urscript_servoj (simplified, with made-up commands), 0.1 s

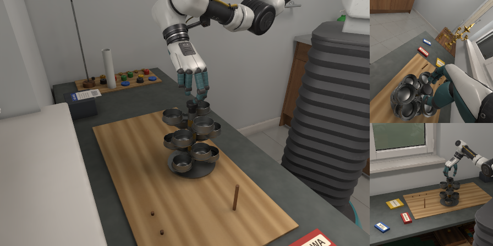R joints 54 22 54 50 -97 -69, 601 -337 1023, 2 0 -100, 44 90 1, 39, tips 15 20 125, 23 74 126, 6 74 125, -10 40 66, -21 39 60. Torso joints 446. Base. Camera 1136 -1 1320, -71 -48 -52, -56 83 0
servoj([0.9434, 0.3845, 0.9378, 0.8687, -1.6908, -1.2056])
rq_move(151)
set_thumb([0.015, 0.020, 0.125])
set_index([0.023, 0.074, 0.126])
set_middle([0.006, 0.074, 0.125])
set_ring([-0.010, 0.040, 0.066])
set_little([-0.021, 0.039, 0.060])
set_torso([0.446])
set_base([0.000, 0.000, 0.0000])

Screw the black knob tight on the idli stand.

servoj([0.9764, 0.3699, 0.8393, 0.8407, -1.6560, -1.2422])
set_thumb([0.015, 0.019, 0.125])
set_middle([0.006, 0.074, 0.126])
set_base([0.000, 0.000, -0.0002])
